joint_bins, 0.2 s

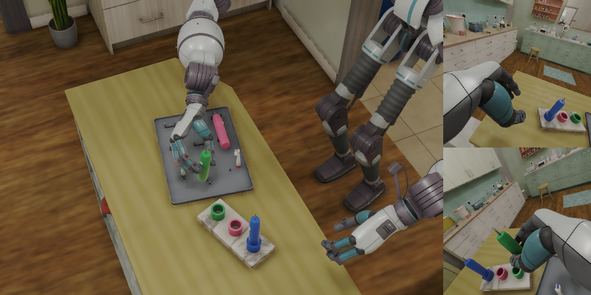R joints 102 21 -73 80 55 -36 89, 920 184 187, 5 84 -55, 100 -7 -2, 23, tips 21 35 153, 30 77 155, 6 80 154. L joints 63 59 -2 83 77 -68 33, 809 586 231, 27 -61 -74, -92 -39 -1, 39, tips 21 -28 153, 30 -87 154, 6 -87 154. Torso joints 411. Camera 1483 1081 1537, -36 -52 -77, -81 58 -1

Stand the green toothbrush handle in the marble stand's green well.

119 118 129 116 127 152 127 17 128 128 128 128 128 128 128 128 128 128 128 128 128 128 128 128 83 128 128 128 128 128 128 128 128 128 128
